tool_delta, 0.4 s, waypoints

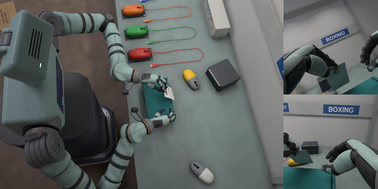R 109 1040 305, 32 64 70, 94 -29 -17, 16, tips 12 24 105, 18 53 105, 4 53 105. L 97 1012 390, 69 62 -38, -70 70 -13, 0, tips 13 -33 105, 18 -41 105, 3 -41 105. Base. Camera 1182, 0 94 34, 100 0 0

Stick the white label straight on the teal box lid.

R500500500500500500499t500500500i500500500m500500500 L511514491500502502500t501488496i499507498m501504498 B500500500
